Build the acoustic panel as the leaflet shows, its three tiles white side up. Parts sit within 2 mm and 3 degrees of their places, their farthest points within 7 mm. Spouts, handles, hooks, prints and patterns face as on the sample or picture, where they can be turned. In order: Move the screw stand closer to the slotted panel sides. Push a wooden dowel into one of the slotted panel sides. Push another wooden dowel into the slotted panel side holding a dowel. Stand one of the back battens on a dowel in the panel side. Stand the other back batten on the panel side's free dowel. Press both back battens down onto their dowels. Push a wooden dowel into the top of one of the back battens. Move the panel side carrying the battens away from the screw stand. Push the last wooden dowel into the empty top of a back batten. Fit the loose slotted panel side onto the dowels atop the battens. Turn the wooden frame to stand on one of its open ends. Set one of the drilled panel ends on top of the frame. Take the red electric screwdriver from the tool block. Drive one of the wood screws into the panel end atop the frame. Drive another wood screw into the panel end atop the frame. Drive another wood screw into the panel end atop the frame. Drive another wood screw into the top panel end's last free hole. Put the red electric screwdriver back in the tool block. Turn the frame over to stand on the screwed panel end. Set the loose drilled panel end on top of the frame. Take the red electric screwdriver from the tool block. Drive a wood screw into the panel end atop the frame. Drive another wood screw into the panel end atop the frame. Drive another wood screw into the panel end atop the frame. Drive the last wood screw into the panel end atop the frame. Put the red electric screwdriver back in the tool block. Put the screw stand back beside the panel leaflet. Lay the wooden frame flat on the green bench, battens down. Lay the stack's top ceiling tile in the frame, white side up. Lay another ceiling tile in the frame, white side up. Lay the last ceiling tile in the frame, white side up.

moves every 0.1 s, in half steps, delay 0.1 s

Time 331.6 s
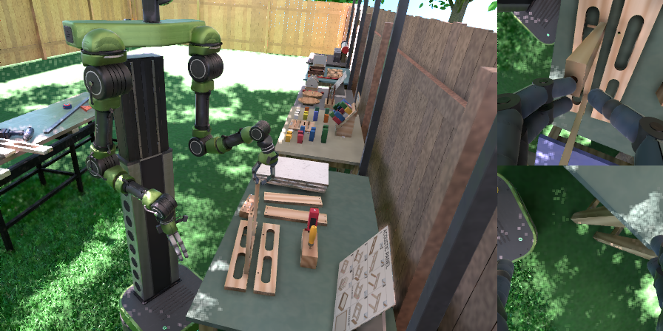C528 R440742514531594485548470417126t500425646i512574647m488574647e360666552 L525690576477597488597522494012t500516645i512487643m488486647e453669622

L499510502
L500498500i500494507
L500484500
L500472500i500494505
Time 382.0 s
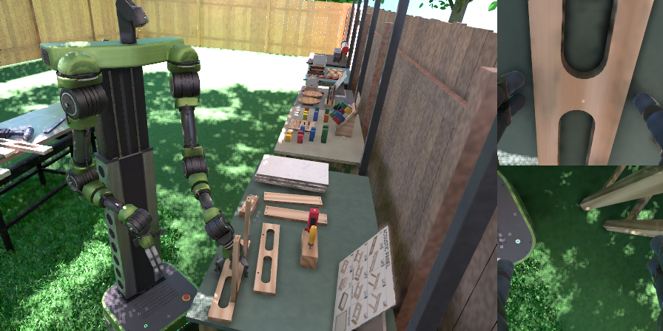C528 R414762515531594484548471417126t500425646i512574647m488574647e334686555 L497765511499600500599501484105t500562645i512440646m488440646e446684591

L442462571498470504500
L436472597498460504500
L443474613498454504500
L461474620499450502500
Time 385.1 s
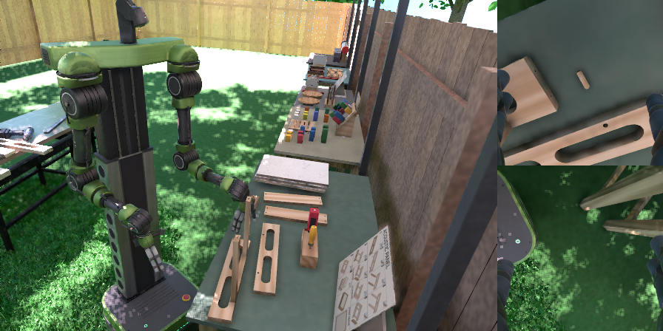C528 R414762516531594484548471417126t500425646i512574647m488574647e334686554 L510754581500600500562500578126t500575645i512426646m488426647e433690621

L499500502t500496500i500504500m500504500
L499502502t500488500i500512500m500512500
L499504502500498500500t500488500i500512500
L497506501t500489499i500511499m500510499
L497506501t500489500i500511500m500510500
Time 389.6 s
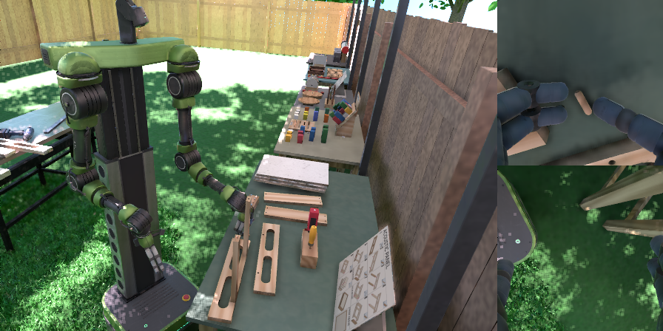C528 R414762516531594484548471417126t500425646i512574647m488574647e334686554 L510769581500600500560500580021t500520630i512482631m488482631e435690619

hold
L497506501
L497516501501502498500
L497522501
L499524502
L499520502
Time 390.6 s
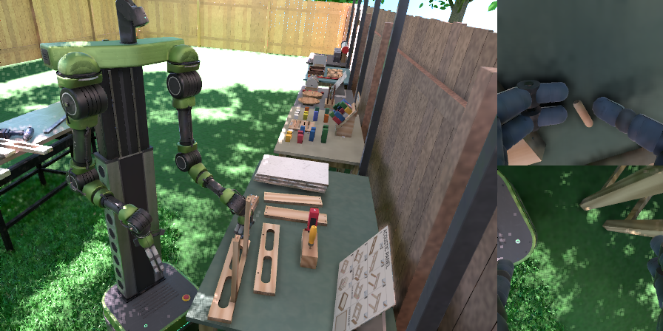C528 R414762516531594484548471417126t500425646i512574647m488574647e334686554 L510774581501600500561500579021t500519629i512482631m488482631e436690618

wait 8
Lt500501501
hold
hold
Lt500495500i500505500m500505500
hold
L497500501t500495500i500505500m500505500
Lt500495501i500505500m500505500
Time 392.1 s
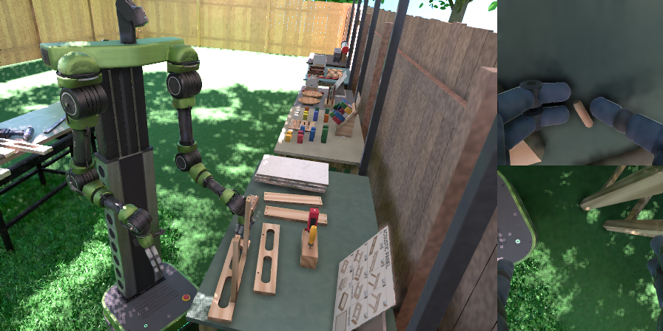C528 R414762516531594484548471417126t500425646i512574647m488574647e334686554 L510774581501600500561500579013t500515629i512485631m488485631e436690618

Lt500496501i500505500m500505500
Lt500495500i500505500m500505500
Lt500495500i500505500m500505500
Lt500495500i500505500m500505500
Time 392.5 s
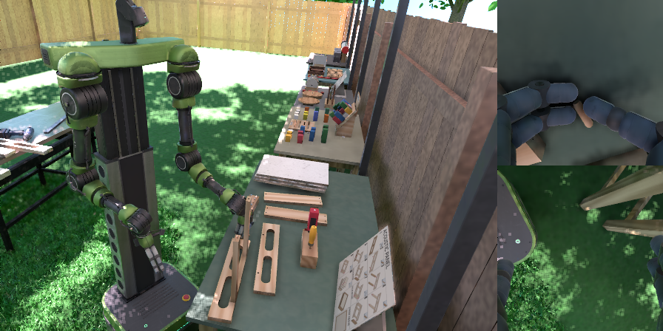C528 R414762516531594484548471417126t500425646i512574647m488574647e334686554 L510774581501600500561500579002t500510629i512491631m488491631e436690618

Lt500500499i500501499m500501499
Lt500499499i500501499m500502498
Lt500498498i500501498m500503497
L500500500m500503498
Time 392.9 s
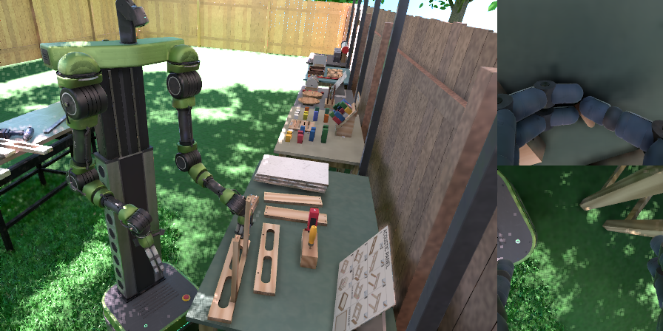C528 R414762516531594484548471417126t500425646i512574647m488574647e334686554 L510774581500600500561500579000t500508629i512493630m488492631e436690618

hold
L500502500i500501500
hold
hold
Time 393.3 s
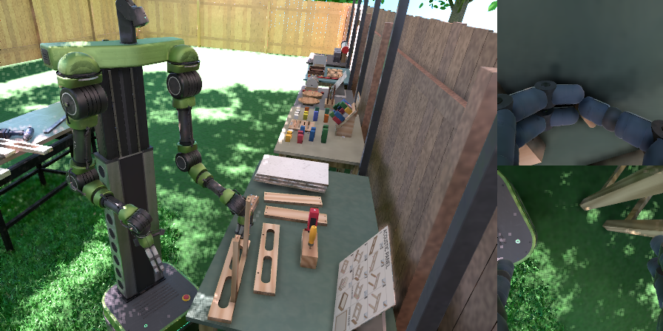C528 R414762516531594484548471417126t500425646i512574647m488574647e334686554 L510774581501600500561500579000t500507628i512495629m488492631e436690618

hold
hold
Lt500499500
hold
Lm500504498
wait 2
L497492501
L497484501
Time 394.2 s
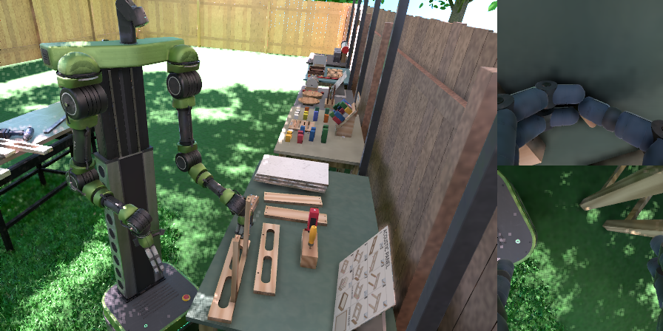C528 R414762516531594484548471417126t500425646i512574647m488574647e334686554 L510774581501600500561500579000t500507628i512495629m488492631e436690618

L497478501
L499474502
L500472500t500497499i500501500m500505497
L499472502
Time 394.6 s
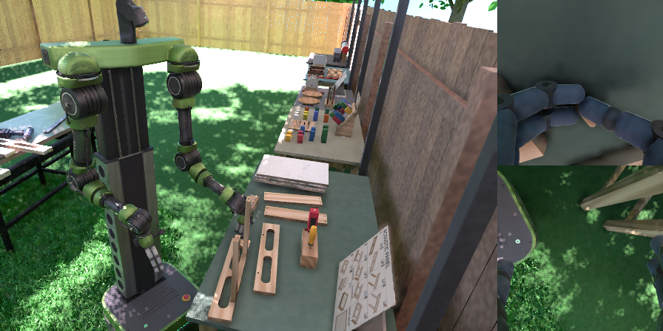C528 R414762516531594484548471417126t500425646i512574647m488574647e334686554 L510771581500600500561500579000t500507628i512495629m488492631e435690619

L500472500t500496498i500502499m500506496
L499474502t500499500i500501500m500504497
L499480502
Lm500505497
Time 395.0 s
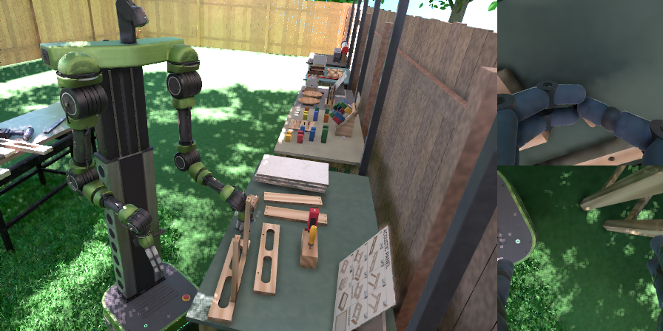C528 R414762516531594484548471417126t500425646i512574647m488574647e334686554 L510767581501600500561500579000t500507628i512496629m488492631e434690620

hold
hold
hold
L500498500494494504500
L501496503489490506500
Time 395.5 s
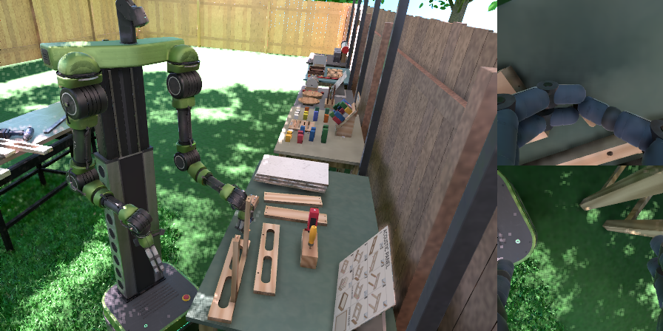C528 R414762516531594484548471417126t500425646i512574647m488574647e334686554 L510766582500600500561500580000t500507629i512496629m488492631e434690620

L503488503478484511500
L504482506471480512500
L508472508462476513500
L510464508458474513500
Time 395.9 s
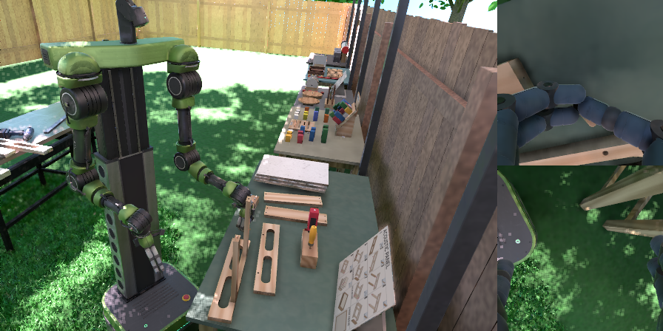C528 R414762516531594484548471417126t500425646i512574647m488574647e334686554 L511764582495599484551517584000t500507629i512496629m488492631e433690620

L512454507454474511500
L513448505454476511500
L513440505454476511500
L514436503454476511500
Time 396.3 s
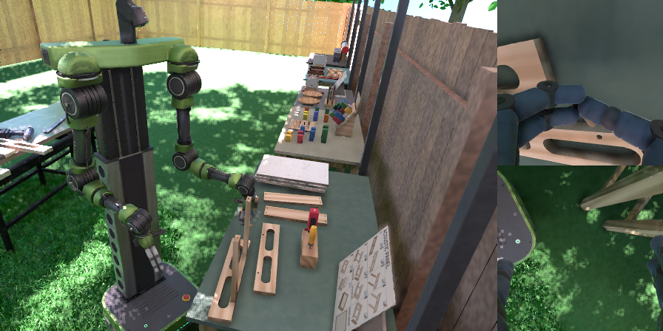C528 R414762516531594484548471417126t500425646i512574647m488574647e334686554 L513757582492593463540537584000t500507629i512496629m488492631e431690621

L513430501454476511500
L512428498452476511500
L513424495454474511500
L512420492454474511500
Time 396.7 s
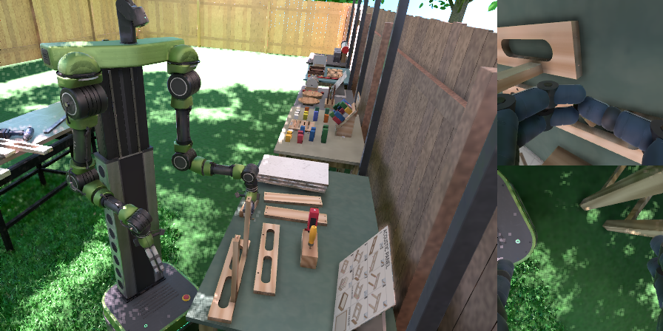C528 R414762516531594484548471417126t500425646i512574647m488574647e334686554 L515747581494580441526559577000t500507629i512496629m488492631e430690621

L510416487455474514500
L509414484455474514500
L508412482456474517500
L505412478457474519500
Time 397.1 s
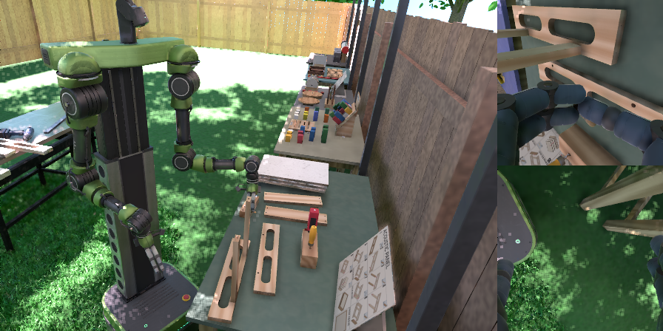C528 R414762516531594484548471417126t500425646i512574647m488574647e334686554 L517732578499562422510578562000t500507629i512496629m488492631e430690621

L504410476459474522500
L501410470459474522500
L498410467460474524500
L498410462461474525500
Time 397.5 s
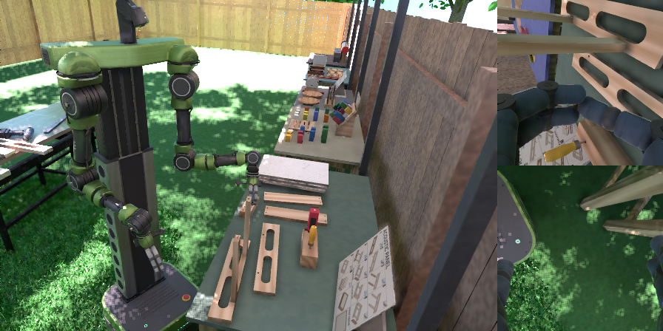C528 R414762516531594484548471417126t500425646i512574647m488574647e334686554 L518718573504545411492589544000t500507629i512496629m488492631e431690620

L495410459463474528500
L494410456462476530500
L491412453463476532500m500506496
L490414450465476533500t500497499i500501499m500507495
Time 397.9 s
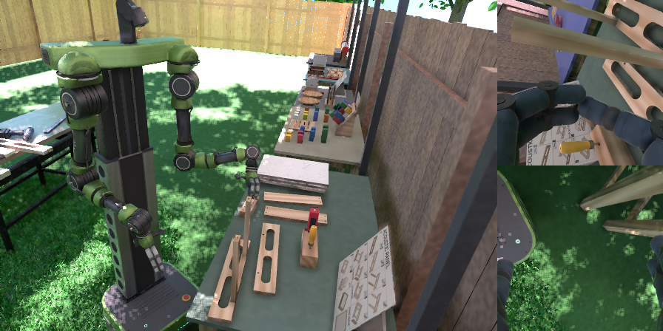C528 R414762516531594484548471417126t500425646i512574647m488574647e334686554 L517704566511528405473593524000t500507629i512496629m488492631e431690620

L489416448467476534500t500499500m500506496
L486418445466476536500
L484420444468478536500
L483424441469478539500
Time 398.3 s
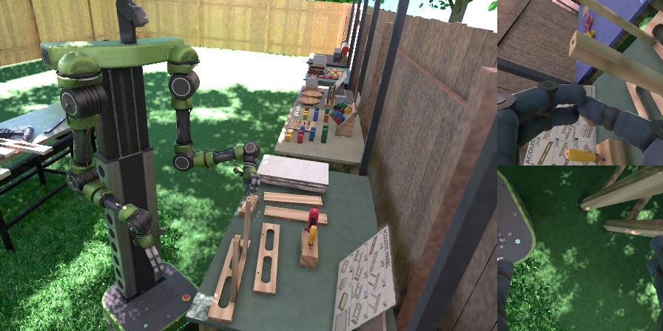C528 R414762516531594484548471417126t500425646i512574647m488574647e334686554 L516692558520514403455589504000t500507629i512496629m488492631e430690621

L482426439469480539500
L479432435471480540500
L479438435471480540500t500497499m500507495
L477448436472482541500
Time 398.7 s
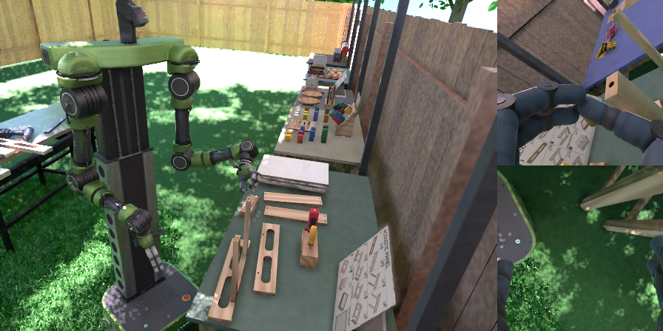C528 R414762516531594484548471417126t500425646i512574647m488574647e334686554 L514683549527506404440579488000t500507629i512496629m488492631e428689621

L478472443477484536500t500496499i500502499m500508495
L480496453481488529500t500499500i500500501m500506496
L486520471488492519500
L491534485
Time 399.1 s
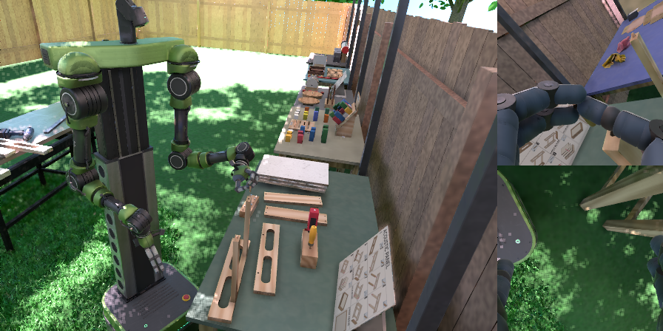C528 R414762516531594484548471417126t500425646i512574647m488574647e334686554 L511680541534501406429566475000t500507629i512496630m488492631e425689623

L495530496
L498518499
Lt500498499i500501498m500507495
hold
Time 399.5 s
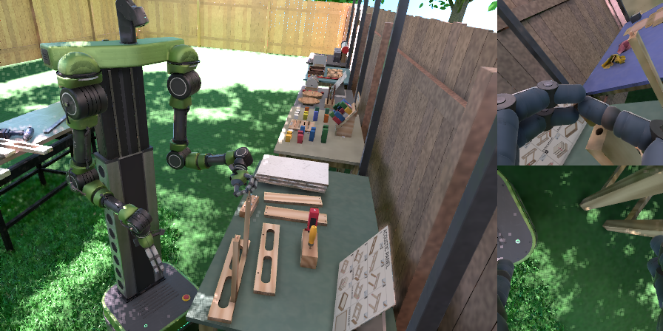C528 R414762516531594484548471417126t500425646i512574647m488574647e334686554 L511684541535500406428564474000t500507629i512496630m488492631e424689623

Lt500497499i500502499m500508495
Lt500499500i500501500m500507495
hold
R500498500506500496500
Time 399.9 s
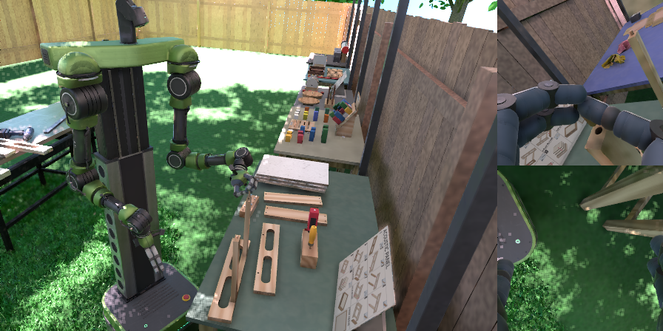C528 R414762516531594484548471417126t500425646i512574647m488574647e334686554 L511684541534500406428564474000t500507629i512496629m488493631e424689623

R504496502515502491500
R511488505524502484500
R526478511531504476500 Lt500497499
R549456518537504472500
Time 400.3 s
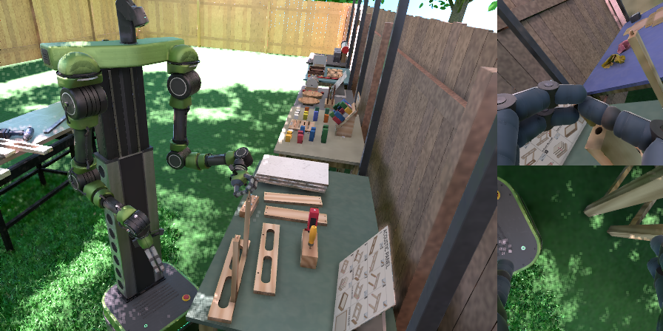C528 R416760516537593493545476414126t500425646i512574647m488574647e336686556 L511684541534500406428564474000t500507629i512496629m488493631e424689623

R572438525539506468500
R592420529539506468500 Lt500499500m500506496
R605408528536506470500
R611402529535504473500
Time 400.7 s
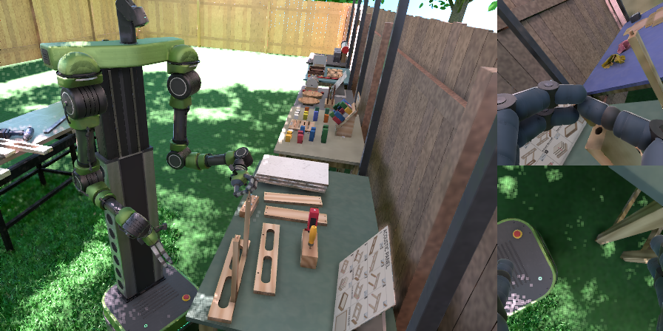C528 R428750520551586509539487409126t500425646i512574647m488574647e341687553 L511684541534500406428564474000t500507629i512496629m488492631e424689623

R615400526534504475500
R615400526534502475500
R616400524536500476500 Lt500497499m500507495
R616398522536500476500
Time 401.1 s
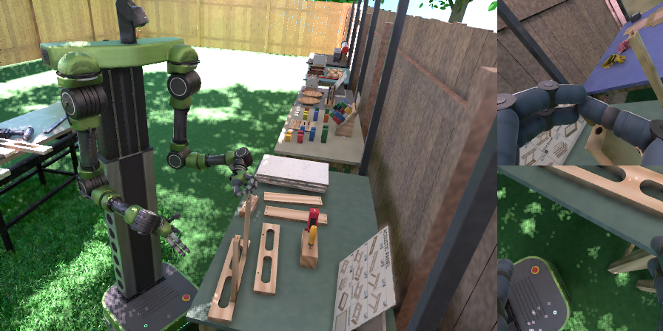C528 R446735524561576523537498407126t500425646i512574647m488574647e349689546 L511684541534500406428564474000t500507629i512496629m488492631e424689623

R617398520535500478500 Lt500496498i500502499m500508494
R618398518535500478500 Lt500499500i500501500m500507495
R616400518538498477500
R617400516540498476500
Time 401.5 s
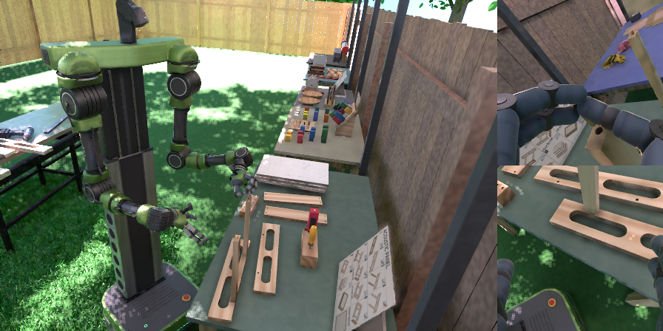C528 R465720528569563536537511408126t500425646i512574647m488574647e360690538 L511684541534500406428564474000t500507629i512497630m488492631e424689623

R618400514541498474500
R617400511543498474500 L497500501
R615400510544496473500 Lt500497499i500501499
R610404511546496472500
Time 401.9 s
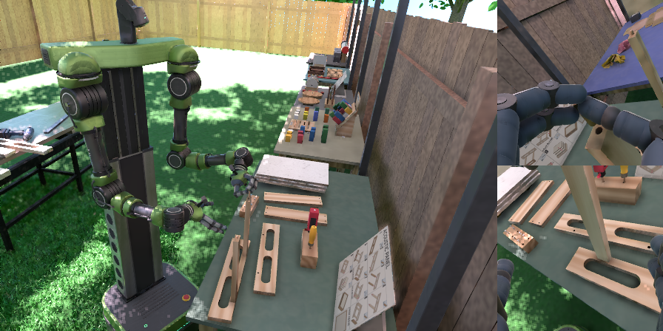C528 R483704530575545548541526413126t500425646i512574647m488574647e373688531 L511684541534500406428564474000t500507629i512497630m488492631e424689623

R606408509546496472500 Lt500496498m500508494
R596418507548498472500
R586426505548498472500 Lt500499500i500499500m500506496
R569440505546498473500
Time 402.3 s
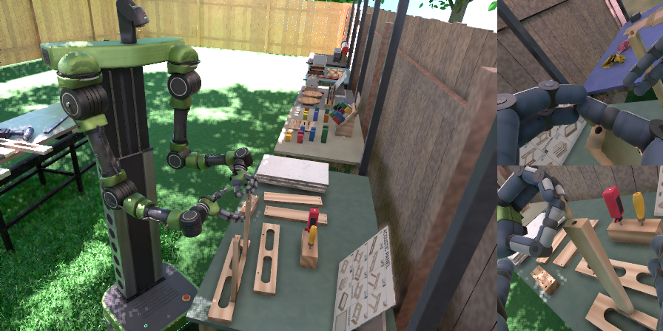C528 R500690531579517559548542423126t500425646i512574647m488574647e386684525 L511684541534500406428564474000t500506629i512496629m488492631e423689623

R555454503543500474500
R536470502534500480500
R520482499527502483500
L497498501t500498499i500502499m500507495
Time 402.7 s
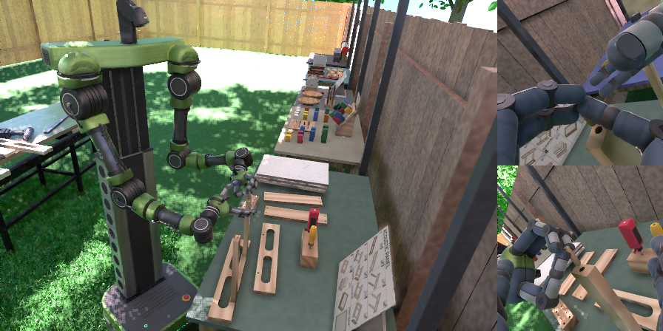C528 R506685532580499560553549431126t500425646i512574647m488574647e394681523 L511684541534500406428564474000t500507629i512496629m488492631e423689623

hold
R497498501503500497500 Lt500497498m500508494
R497498501 Lt500499500i500501500m500507495
hold
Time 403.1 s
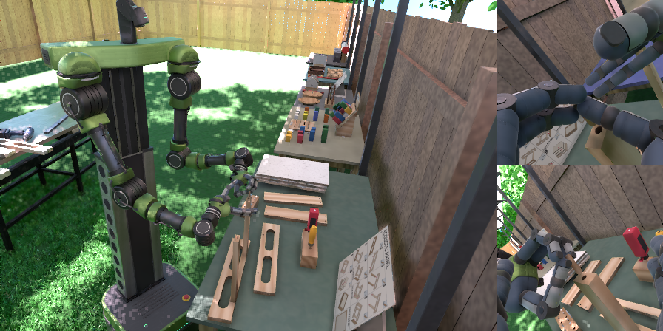C528 R506684532580495560554550433126t500425646i512574647m488574647e394680523 L511684541534500406428564474000t500506629i512497629m488492631e423689623

hold
hold
hold
Lt500497499i500501499
R497498503
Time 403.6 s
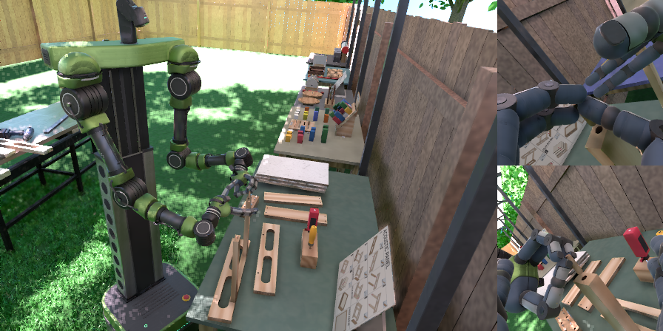C528 R506684532580495560554550433126t500425646i512574647m488574647e394680522 L511684541534500406428564474000t500507629i512497629m488492631e423689623

Lt500496498i500502499m500508494
hold
Lt500499500i500499500m500507495
hold
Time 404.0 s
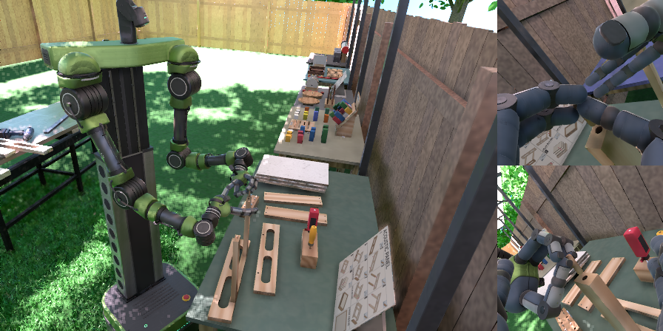C528 R506684532580495560554550433126t500425646i512574647m488574647e394680523 L511684541534500406428564474000t500506629i512497629m488492631e423689623

hold
L497504501
L497510501
L497514501t500498499i500502499
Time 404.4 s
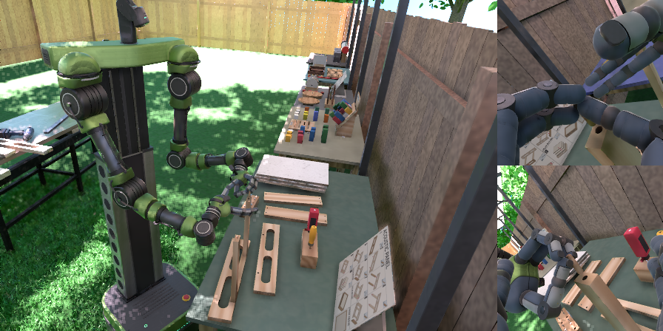C528 R506684532580495560554550433126t500425646i512574647m488574647e394680523 L511684541534500406428564474000t500507629i512496629m488492631e423689623

L497516501
L497514501t500497498m500508494
L497514501t500499500i500500501m500506496
hold
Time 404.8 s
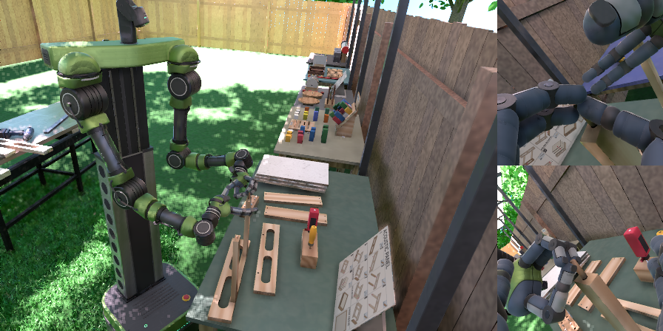C528 R506684532580495560554550433126t500425646i512574647m488574647e394680523 L511687541534500406428564474000t500506629i512496629m488492631e423689623

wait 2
Li500501499m500507495
Lt500498499m500508495
hold
Lt500496498i500502498m500509494
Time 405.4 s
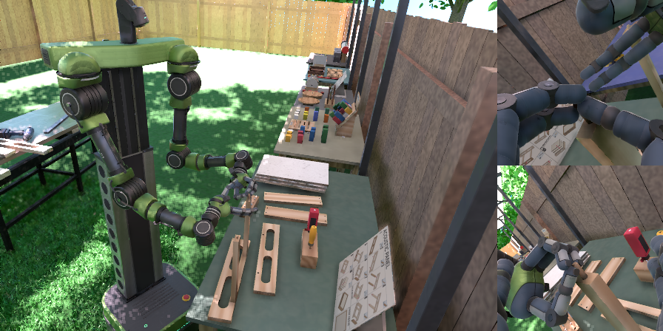C528 R506684532580495560554550433126t500425646i512574647m488574647e394680523 L511688541534500406428564474000t500506629i512497629m488492631e423689623

L498504499
L498506499
L497508501
L497508501t500499500i500500501m500507495
L497508501
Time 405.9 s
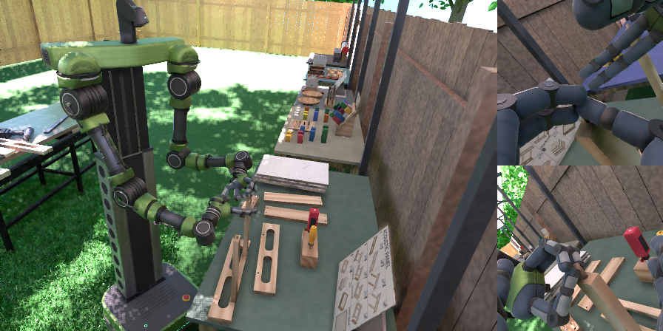C528 R506684532580495560554550433126t500425646i512574647m488574647e394680523 L511688541534500406428564474000t500506629i512497629m488492631e423689624

hold
hold
hold
hold
Lt500499500m500504498
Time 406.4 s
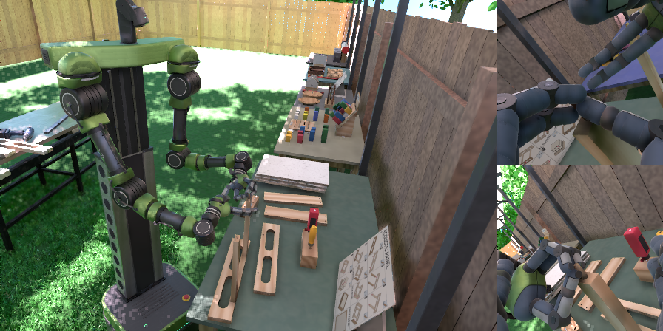C528 R506684532580495560554550433126t500425646i512574647m488574647e394680523 L511689541534500406428564474000t500506629i512496630m488491632e423689624

L499500502t500499500m500501500
Lt500502500i500498500m500498500
Lt500503500i500497500m500497500
L498498499t500505500i500495500m500496499
Lt500509500i500491500m500493499
Lt500515500i500487501m500490499
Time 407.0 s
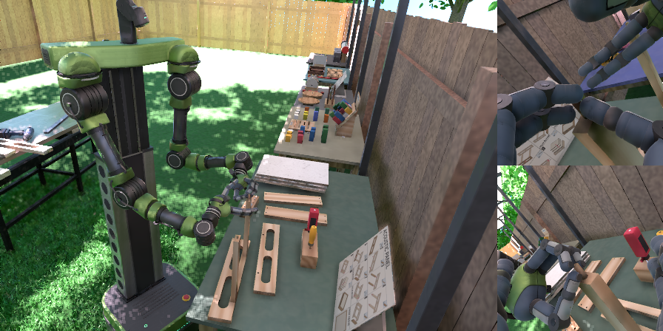C528 R506684532580495560554550433126t500425646i512574647m488574647e394680523 L511689541534500406428564474008t500513629i512490630m488486631e423689624

Lt500513500i500489501
Lt500506500m500495500
hold
hold
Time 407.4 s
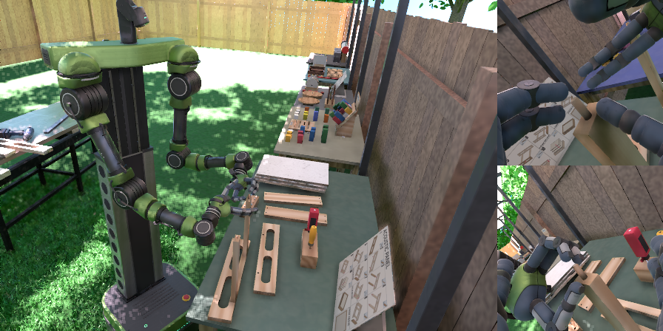C528 R506684532580495560554550433126t500425646i512574647m488574647e394680523 L511689541534500406428564474024t500522629i512481631m488480631e423689624

R497486501t500504500i500496500m500496500 L492492520i500499500
R497472501t500512500i500488500m500488500 L488490540502500501500
R496462500 L502500559507494505500
R496460500t500511499i500490499m500490499 L523514566511486511500
R496470500t500511499i500490499m500489499 L548534561515478515500
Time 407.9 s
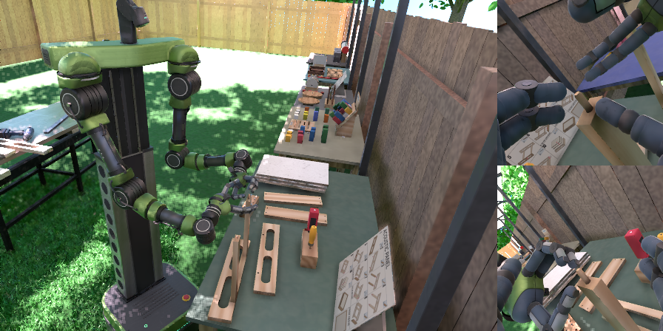C528 R506681532580495560554550433109t500436646i512562647m488562647e394681523 L511689546535502407428564474025t500522629i512480631m488480631e420689623

Rt500511500i500489500m500489500 L564546555518474518500
Rt500512500i500488500m500488500 L573554548519472521500
Rt500513500i500487500m500487500 L577558545519472521500
Rt500512500i500488500m500488500 L578558543521472522500
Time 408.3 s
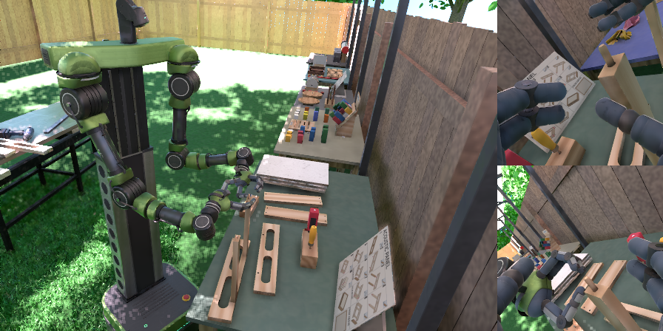C528 R506678532580495560554550433082t500450645i512549647m488549647e393681523 L520696555546514412425559470025t500522629i512480631m488480631e424689622

Rt500512500i500488500m500488500 L578558543521472522500
Rt500512500i500488500m500488500 L578558543521472522500
Rt500512500i500488500m500488500 L578558541521472522500
Rt500512500i500488500m500488500 L578558541521470522500
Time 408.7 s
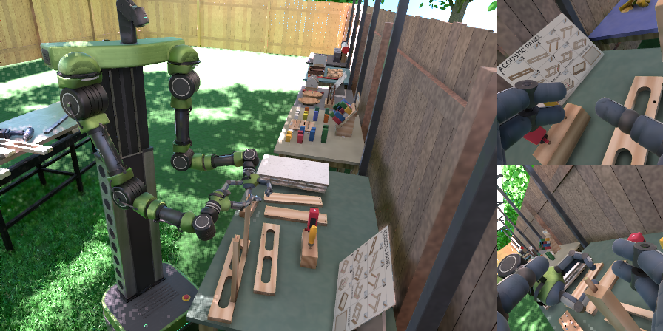C528 R506678532580495560554550433053t500465646i512535647m488535647e393681523 L533705561556529422423554465025t500522629i512480631m488480631e431690620

Rt500512500i500488500m500488500 L580558542521470522500
Rt500512500i500488500m500488500 L578556541521470522500
Rt500511500i500488500m500489500 L575554539519472521500
Rt500511497i500492498m500492498 L564546535518476518500
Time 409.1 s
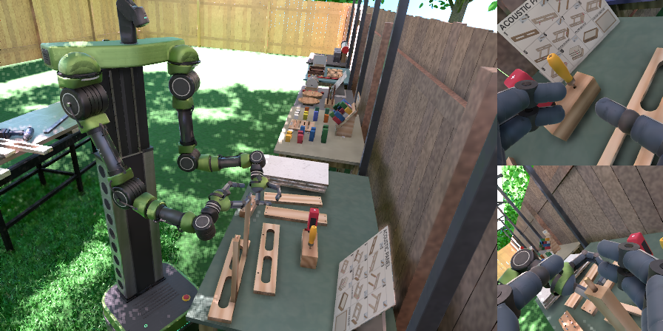C528 R506678532580495560554550433022t500481646i512519647m488519647e393681523 L547716568563545436423549459025t500522629i512480631m488480631e439689620

Rt500503500i500497500m500497500 L551538528514482514500
Rt500508497i500493498m500493498 L532524517510488508500
Rt500519491i500484494m500484494
Rt500502500i500498500m500498500 L505502504
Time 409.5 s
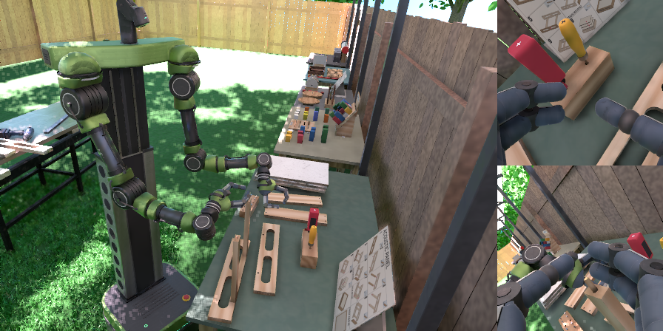C528 R506678532580495560554550433008t500488644i512513645m488513645e393681523 L553721572564552444423546455025t500522629i512480631m488480631e445689619

Rt500492503i500505502m500505502
hold
Rt500493503
hold
